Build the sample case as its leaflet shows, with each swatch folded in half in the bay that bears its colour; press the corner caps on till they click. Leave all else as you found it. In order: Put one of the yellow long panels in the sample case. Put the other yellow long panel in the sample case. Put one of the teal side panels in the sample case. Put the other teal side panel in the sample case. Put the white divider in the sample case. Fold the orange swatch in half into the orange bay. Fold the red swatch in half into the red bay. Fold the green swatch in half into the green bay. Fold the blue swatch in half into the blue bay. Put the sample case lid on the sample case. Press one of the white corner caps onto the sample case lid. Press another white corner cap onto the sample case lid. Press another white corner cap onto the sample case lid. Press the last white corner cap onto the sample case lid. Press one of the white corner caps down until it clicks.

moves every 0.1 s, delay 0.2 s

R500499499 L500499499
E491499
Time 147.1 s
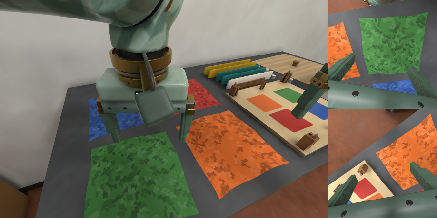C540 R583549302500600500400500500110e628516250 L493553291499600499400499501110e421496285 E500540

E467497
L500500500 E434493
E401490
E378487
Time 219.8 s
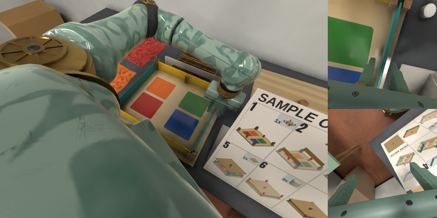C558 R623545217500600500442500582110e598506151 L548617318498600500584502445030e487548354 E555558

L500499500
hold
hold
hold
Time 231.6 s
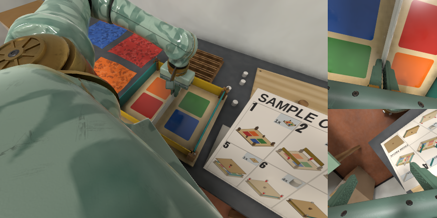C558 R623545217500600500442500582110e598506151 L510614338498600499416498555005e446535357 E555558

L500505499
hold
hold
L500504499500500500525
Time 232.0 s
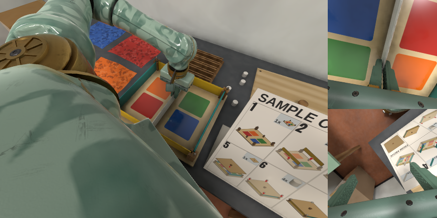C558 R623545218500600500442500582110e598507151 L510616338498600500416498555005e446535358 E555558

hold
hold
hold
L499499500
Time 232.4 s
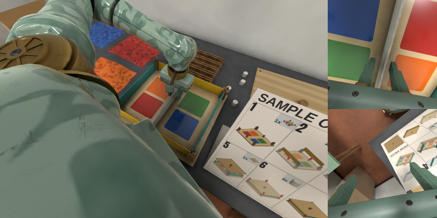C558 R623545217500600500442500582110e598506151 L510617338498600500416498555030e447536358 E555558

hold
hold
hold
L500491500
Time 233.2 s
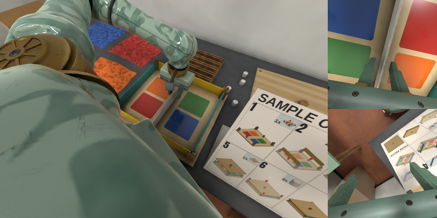C558 R623545217500600500442500582110e598506151 L510613338498600500416498555030e445535357 E555558

L501479503500516500504
L502482504500518500500
L502483505500519501504
L502483505500519501500e502493500
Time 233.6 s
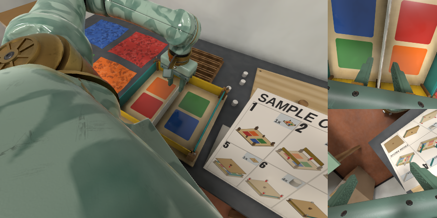C558 R623545217500600500442500582110e598506151 L511602339499600500425499566038e443532357 E555558

L502483504500518500500e500491500
L502484504500517500500e501494499
L502486504500515500504
L501489503500511500500
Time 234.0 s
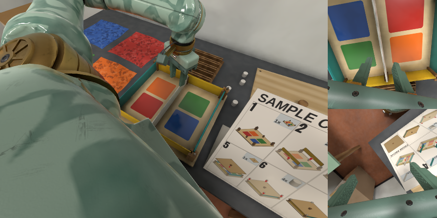C558 R623545217500600500442500582110e598506151 L512594341498600500445499584042e443529357 E555558

L500493501500508500500
L501496500
hold
hold
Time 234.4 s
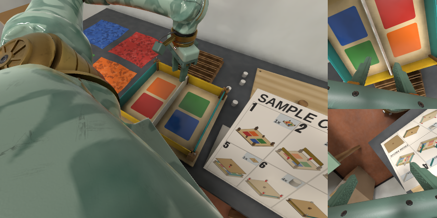C558 R623545218500600500442500582110e598507151 L513590342498600500461499592046e443529357 E555558

hold
B500501500
B498504502
B496509504
B494513507
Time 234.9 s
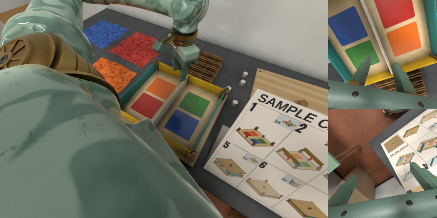C558 R623545218500600500442500582110e598507151 L513590342498600500462499592046e443528357 E555558

L498499501500501500500 B493517509
B491522511
B489526512
B487530514
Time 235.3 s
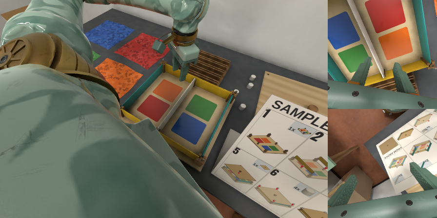C558 R623545218500600500442500582110e599507150 L513590342498600501463499593046e444528356 E555558

B485533516
L499500500 B483537518
B482540519
B481542520
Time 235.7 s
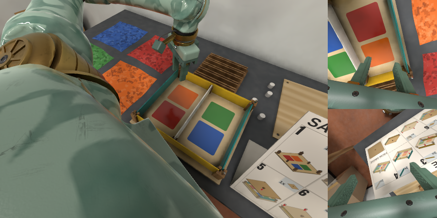C558 R623545218500600500442500582110e600507149 L513590342498600501463499593046e445528356 E555558

B480544522
B479546523
B479548523
B478549524
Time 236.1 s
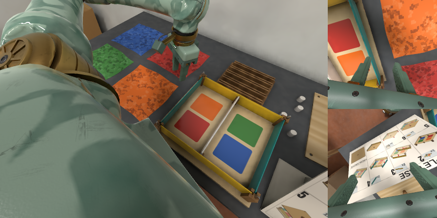C558 R623545218500600500442500582110e600507149 L513590342498600501463499593046e446528356 E555558

B478550524
B478550524
B478550524
B477549524
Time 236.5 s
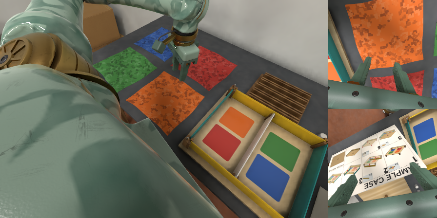C558 R623545218500600500442500582110e600507149 L513590342498600500463499593046e446528355 E555558

B478549524
B479548523
B480546522
B480543521
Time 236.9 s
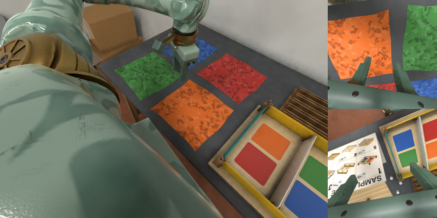C558 R623545218500600500442500582110e600507149 L513590342498600500463499593046e446528355 E555558

B481540520
B483538519
B485535517
B487531515
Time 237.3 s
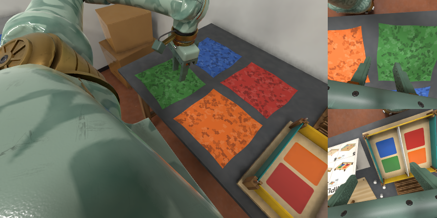C558 R623545218500600500442500582110e600507149 L513590342498600500463499593046e446528356 E555558

B488528513
B490524511
B491519509
B493515508
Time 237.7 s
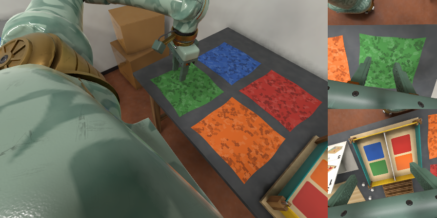C558 R623545218500600500442500582110e599507150 L513590342498600500463499593046e445528356 E555558

B495511506
B498506503
hold
hold
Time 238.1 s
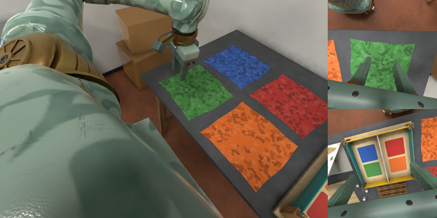C558 R623545218500600500442500582110e599507151 L513590342498600500463499593046e443528356 E555558

hold
hold
hold
hold
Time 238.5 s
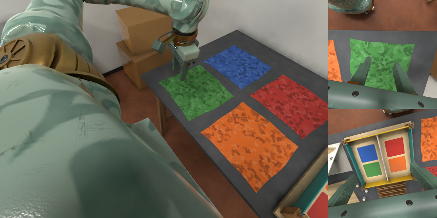C558 R623545218500600500442500582110e598507151 L513590342498600501463499593046e443528357 E555558

hold
E495500
E476498
E445494
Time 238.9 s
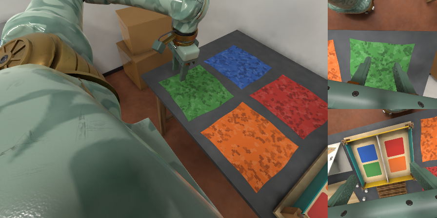C558 R623545218500600500442500582110e598507151 L513590342498600500463499593046e443528357 E555558

E410490
E382487
E366486
E364485
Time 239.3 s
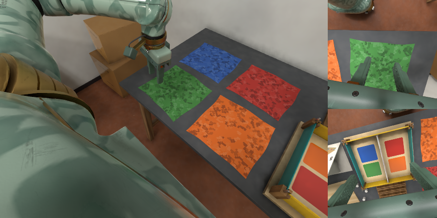C557 R623546248500600500424500565110e615507178 L486590342498600500441499581046e414529339 E541556

E377487
E403489
E439493
hold
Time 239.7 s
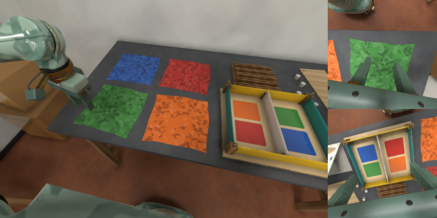C553 R596547310500600500401500515110e626508247 L429591317498600499407499537046e371530276 E509553

hold
hold
hold
hold
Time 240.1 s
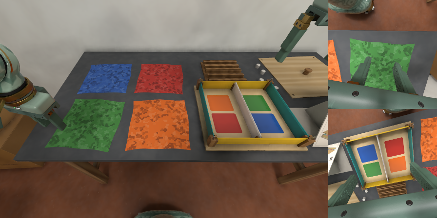C552 R582547324500600500400500500110e623509266 L417592305499600499403499523046e365530256 E500552

hold
R496503500500497500500 L503500502500503500500
R491507501500492500492 L508502504500506500500
R485512502500488500500 L512503506500510500500
R481516502500485500491 L515504508500513500500
R479518502500483500500 L517504510500515500500
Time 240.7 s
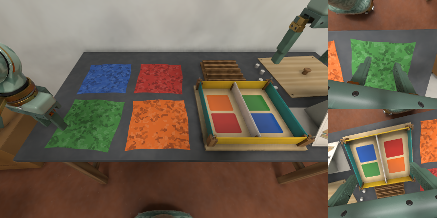C552 R580549324500600500400500494106e622509267 L419592306499600499404499527046e366530258 E500552

R478518503500482500494 L518504510500516500500
R478518503500481500500 L519504510500516499500
R477518503501481500495 L518504510500515499500
R477519502501482500500 L518504510501515500500
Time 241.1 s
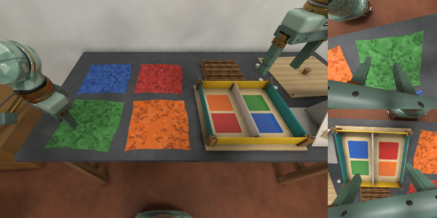C552 R572556326501600500405500470091e620512272 L426594310498600499412499547046e370529266 E500552

R478519502500482500494 L518504510501516500500
R478519503500482501500 L518504510500516499500
R477518503500481501494 L518504510500516499500
R477518502500481500500 L518504510500515500500
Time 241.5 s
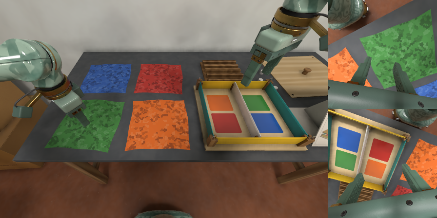C552 R562564327501600500416501445080e616516279 L433596314498600499425499566046e375530274 E500552

R478519502500482500495 L518505510500515500500
R478519503500482500500 L518505510500516500500
R478519503500482500494 L518504510501516500500
R477518502500482500500 L518504510501515499500
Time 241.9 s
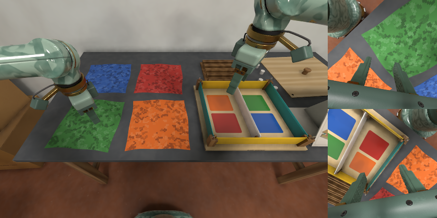C552 R552573328501600500435500424069e611521286 L441598318499600499442500581046e381531282 E500552

R477518502501482500495 L518504510500515499500
R478519503501481500500 L518504510500516500500
R478519503500481501494 L518504510500516500500
R478519502500482501500 L518505509500516500500
